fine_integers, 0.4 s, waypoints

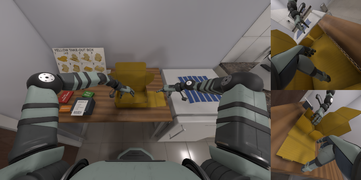R 544 -217 55, 8 23 -97, 31 92 25, 61, tips 13 -11 103, 13 89 104, 5 36 62, -8 33 55. L 529 64 47, -3 -1 -100, -19 98 0, 81, tips 13 10 103, 18 -89 104, 3 -89 106, -11 -90 102. Base. Head 0 52. Camera 131 -1 633, 62 0 -79, 0 -100 0
54358,-21719,5521,5065,30349,3775,6066,1285,-1063,10301,1309,8887,10377,476,3638,6241,-797,3340,5522,52938,6378,4728,2981,-30946,122,8060,1273,1049,10306,1808,-8890,10432,311,-8944,10557,-1055,-8984,10196,0,0,0,-7,9000

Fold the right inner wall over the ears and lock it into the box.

54507,-21924,3956,5066,30352,3771,3361,1300,861,9290,1261,7149,9471,478,3598,6173,-799,3377,5500,53479,5829,1422,2843,-31021,106,8060,1282,1097,10368,1800,-8888,10444,317,-8953,10558,-1047,-8979,10201,-7,-5,1,-18,8971
